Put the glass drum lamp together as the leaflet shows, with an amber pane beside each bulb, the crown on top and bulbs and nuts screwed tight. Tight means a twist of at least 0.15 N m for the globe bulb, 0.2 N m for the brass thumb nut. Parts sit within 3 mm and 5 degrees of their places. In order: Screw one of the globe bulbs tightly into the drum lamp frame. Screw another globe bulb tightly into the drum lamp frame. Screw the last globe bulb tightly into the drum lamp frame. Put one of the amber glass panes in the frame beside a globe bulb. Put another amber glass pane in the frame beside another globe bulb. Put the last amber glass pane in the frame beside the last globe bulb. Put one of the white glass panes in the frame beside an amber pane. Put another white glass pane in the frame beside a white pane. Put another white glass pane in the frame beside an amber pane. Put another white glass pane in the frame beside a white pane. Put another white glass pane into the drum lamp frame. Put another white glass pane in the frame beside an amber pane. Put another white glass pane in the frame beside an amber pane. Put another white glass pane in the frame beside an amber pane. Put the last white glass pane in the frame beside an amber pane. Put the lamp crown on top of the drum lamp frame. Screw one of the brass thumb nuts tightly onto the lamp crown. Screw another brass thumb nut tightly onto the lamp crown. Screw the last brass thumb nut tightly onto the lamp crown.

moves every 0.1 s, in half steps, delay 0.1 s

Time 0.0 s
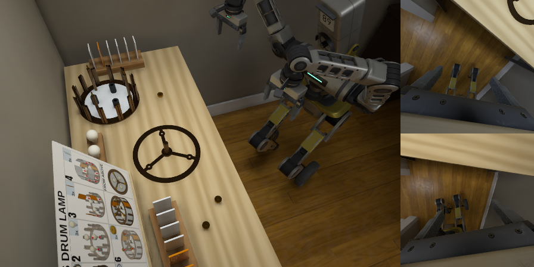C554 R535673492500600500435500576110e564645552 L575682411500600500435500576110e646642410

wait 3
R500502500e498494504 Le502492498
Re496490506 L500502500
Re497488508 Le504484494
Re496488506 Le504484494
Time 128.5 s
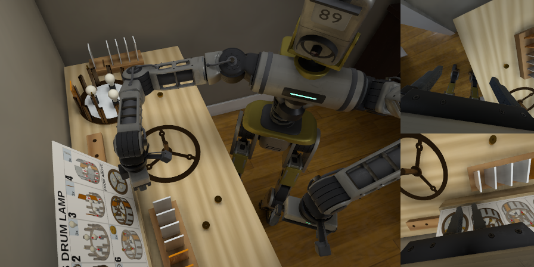C554 R462693342500600500537500407022e456655412 L568682307500600500404500526110e628595332

hold
hold
hold
hold
R511500483
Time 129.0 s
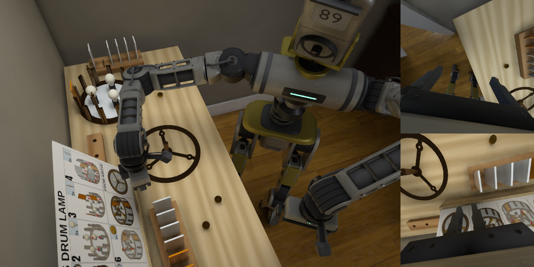C554 R462693342500600500537500407022e456655412 L569682307500600500404500526110e628595332

R525500462
R541500437
R556502416e523508410
R565506401e531496401
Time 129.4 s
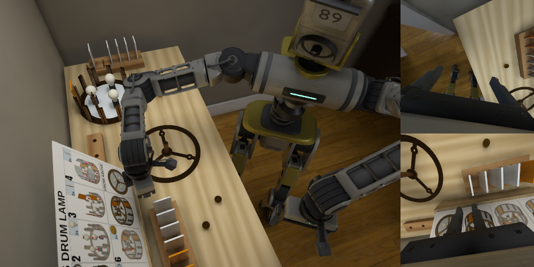C554 R467693334500600500537500407022e458658403 L569682307500600500404500526110e628595332

R567508397e541490397
R567514399500502500500e551496400
R563522401
R554528416
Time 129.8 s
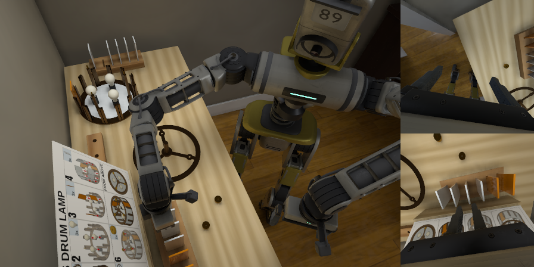C554 R481695312500600501537500407022e467657381 L569682307500600500404500526110e628595332

R543528433
R529524456
R518516475
R507508487
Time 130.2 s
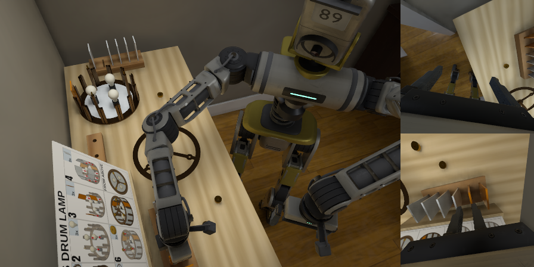C554 R491701297500600501536501407022e478657367 L569682307500600500404500526110e628595332

hold
hold
hold
hold
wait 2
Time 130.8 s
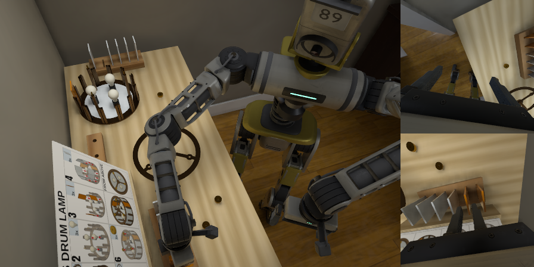C554 R492702296500600500536500407022e479658366 L569682307500600500404500526110e628595332

R500516500500502502500
R498532498
R498544498
R500546500
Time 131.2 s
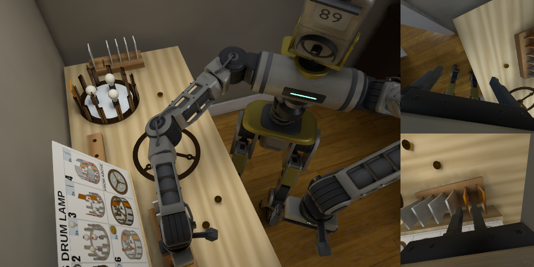C554 R492706296499600500535500406022e479659366 L569682307500600500404500526110e628595332

R500536500
R500522500
R500510500
hold
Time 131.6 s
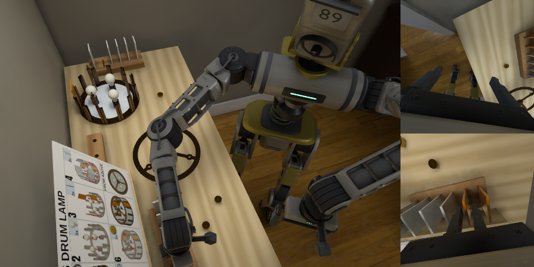C554 R492713296499600500536500407022e480662367 L569682307500600500404500526110e628595332

hold
R500500500500500500478
hold
hold
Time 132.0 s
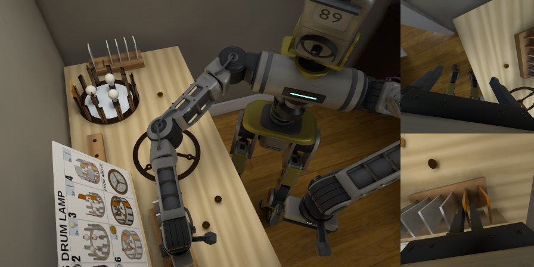C554 R492713296499600500536500407005e480662367 L569682307500600500404500526110e628595332

hold
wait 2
R500480500
R500456500
R500432500
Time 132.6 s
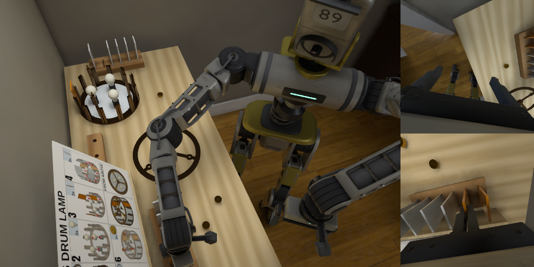C554 R492711296499600500536500407005e480662367 L569682307500600500404500526110e628595332

R500418500
R500410500
R500410502
R497412510e490450503
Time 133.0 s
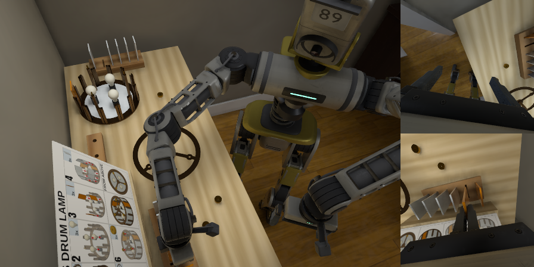C554 R492693296499600500536500407005e479655365 L569682307500600500404500526110e628595332

R491416521500498500500e479436514
R479424542500496500500e462434535 Le500500500
R471436564500494500500e450440558
R460460589500492500500e438456583
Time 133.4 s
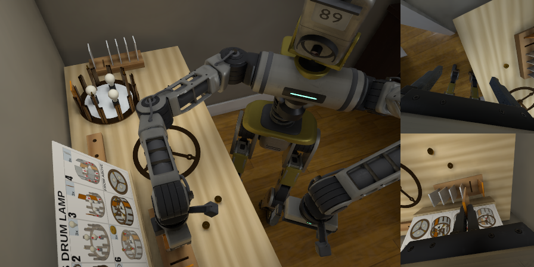C554 R489676302499600500538500407005e475642368 L569682307500600500404500526110e628595332

R456480606502490498500e437476599
R452492614502490498500e442496609
R450500614502490500500e452510610
R448500614502488500500
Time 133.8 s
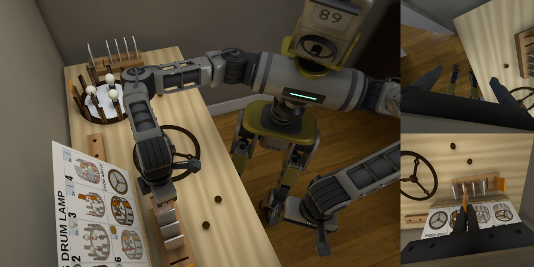C554 R479671325499600499544500410005e462636389 L569682307500600500404500526110e628595332

R448500616502488500500
R450500616500490500500
R450502614500490500500
R448502614502490500500
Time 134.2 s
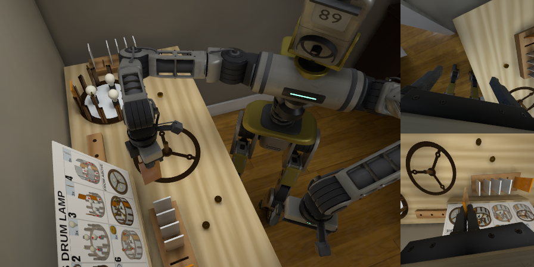C554 R469671350499600499551500414005e455639414 L569682307500600500404500526110e628595332

R448500614502488500500
R450500614502488500500
R450500614500490500500
R450500614500490500500
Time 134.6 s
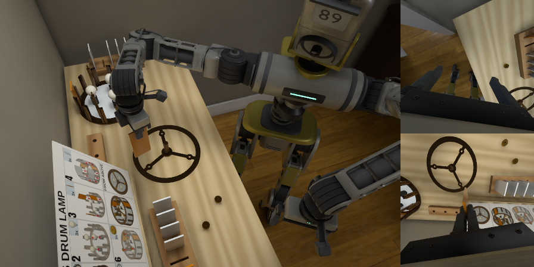C554 R458672374500600500558500419005e458641439 L569682307500600500404500526110e628595332

R450500614502490500500e550488603 Le500498500
R450500614502490500500e561464600
R452500614500490500500e569448589
R450500612500488500500e574436577
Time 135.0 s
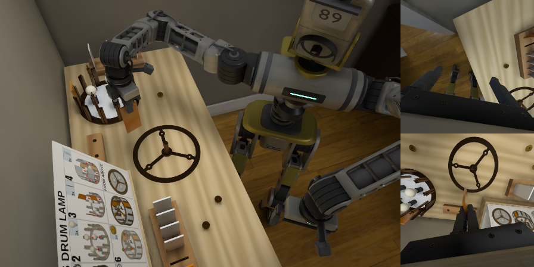C554 R447672399500600500564500423005e469639462 L569682307500600500404500526110e628595332

R450502612500488502500e567452559
R450506612500490502500
R450512612500490500500
R452522610502488500500
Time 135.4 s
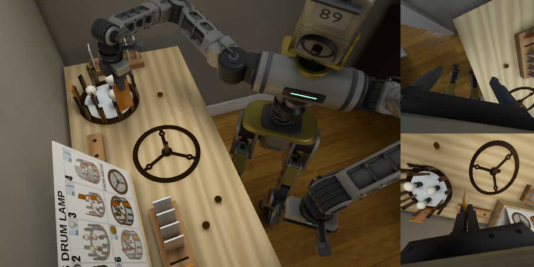C554 R436673424500600499570500428005e483630476 L569682307500600500404500526110e628595332

R455532602502490502500
R466546579500492500500e517520515
R476554554500494500500e509524509
R488546525
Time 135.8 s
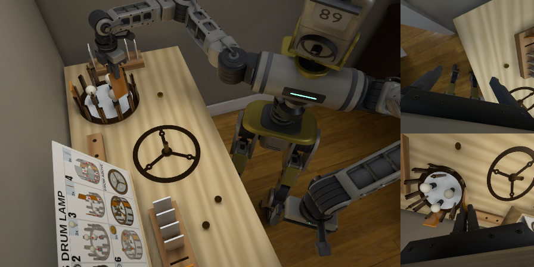C554 R428681444500600499575499433005e489632481 L569682307500600500404500526110e628595332

R497530508
R500514500
hold
R500500498
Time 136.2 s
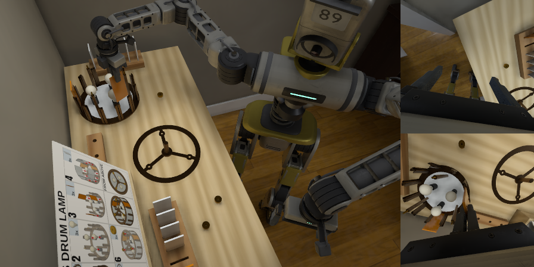C554 R427687446500600500575500434005e490634481 L569682307500600500404500526110e628595332

hold
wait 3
R500510502
R502522504500498500500
R502526502
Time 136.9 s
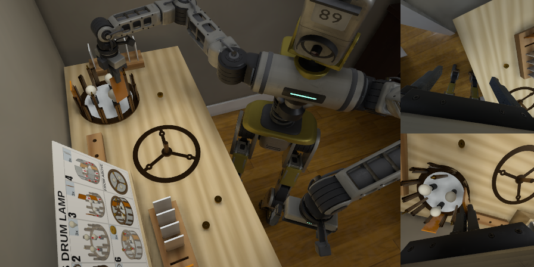C554 R427689446500600500575500434005e490634481 L569682307500600500404500526110e628595332

R500526500
R500526500
R500530500
R500546500e500520502
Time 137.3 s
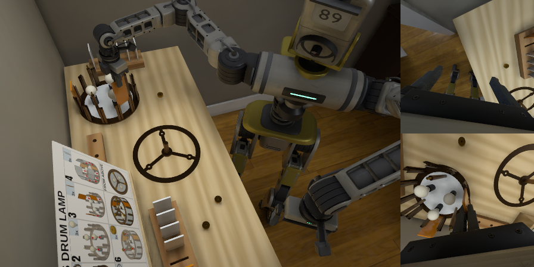C554 R427695446500600500576500435005e490636482 L569682307500600500404500526110e628595332

R500562500
R500562498
R500550500
R500536500
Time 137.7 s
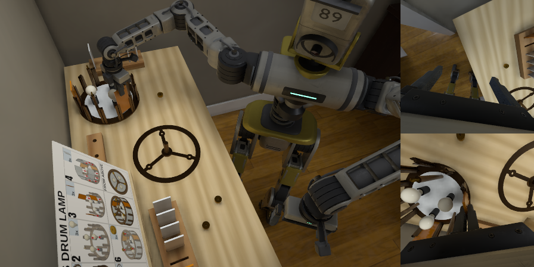C554 R427707446500600500576500435005e489640481 L569682307500600500404500526110e628595332

R500526500
R500520500
R500514500
R500508500
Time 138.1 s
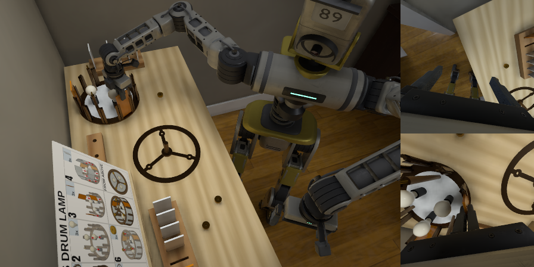C554 R427713446500600500576500435005e488641481 L569682307500600500404500526110e628595332

hold
hold
R500500500500500500510
hold
hold
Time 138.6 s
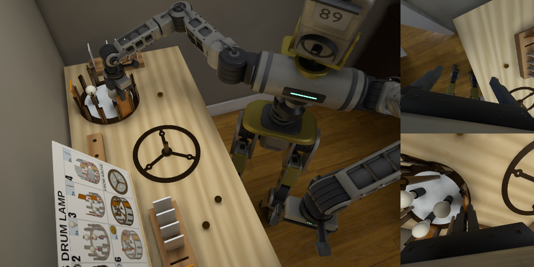C554 R427713446500600500576500435013e488641481 L569682307500600500404500526110e628595332

R500496500
R500478500e506498504
R502458500e508496505
R506436494
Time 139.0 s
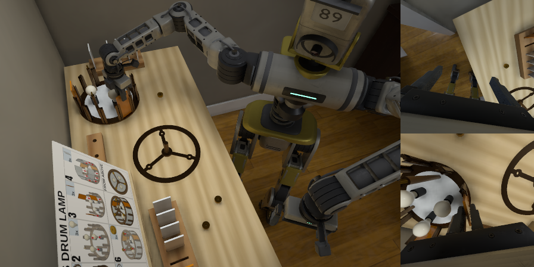C554 R427710446500600500576500435015e489641481 L569682307500600500404500526110e628595332

R509426479500502500507
R522442446500506500500
R538468413500508500500e485490489
R546488392500508498500e473502482
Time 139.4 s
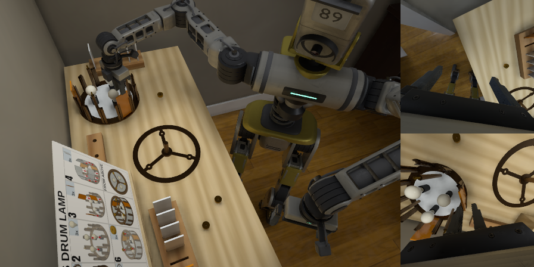C554 R429698440499600500574500433022e489637481 L569682307500600500404500526110e628595332

R550496386500510498500e462502473
R550500384500510500500e453498461
R551502382500510500500e446502452
R551500382500512498500e439508440
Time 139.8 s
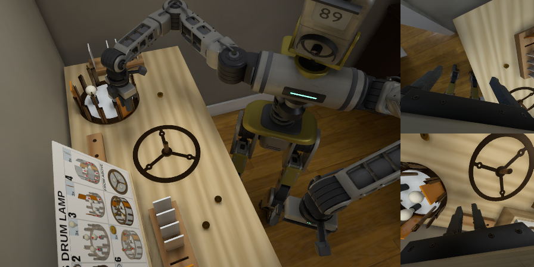C554 R440696416499600500570500428022e481637475 L569682307500600500404500526110e628595332

R550500384500512498500e439508434
R550500384498510500500e440510424
R550500384498510500500e441516410
R550500384500510500500
